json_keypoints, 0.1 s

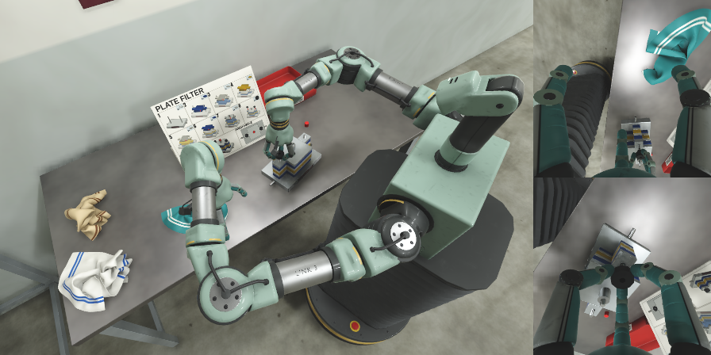R 474 57 150, 0 0 -100, 100 -3 0, 27, tips 0 -21 146, 19 11 146, -18 10 146. L 448 362 210, 0 0 -100, 93 38 0, 142, tips 0 82 147, 71 -41 147, -71 -41 147. Base. Camera 83 548 913, 39 -41 -82, -77 -63 -5
{"right": {"points": [473.8, 56.9, 269.7, 450.6, 57.6, 149.7, 497.1, 56.0, 149.7], "thumb": [0.0, -21.1, 145.6], "index": [18.5, 11.4, 146.1], "middle": [-18.2, 10.3, 146.3]}, "left": {"points": [447.5, 362.1, 329.6, 522.7, 392.4, 209.6, 372.6, 331.2, 209.7], "thumb": [0.0, 82.0, 146.6], "index": [71.1, -41.1, 146.5], "middle": [-71.1, -41.0, 146.5]}, "base": [0.0, 0.0, 0.000]}

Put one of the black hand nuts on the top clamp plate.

{"right": {"points": [474.4, 56.7, 266.8, 458.6, 57.2, 146.8, 490.5, 56.1, 146.8], "thumb": [-1.0, -8.1, 139.6], "index": [0.7, 4.9, 138.0], "middle": [2.8, -1.0, 134.2]}, "left": {"points": [447.6, 362.0, 329.6, 522.7, 392.4, 209.6, 372.6, 331.1, 209.6]}, "base": [0.1, 0.1, 0.000]}
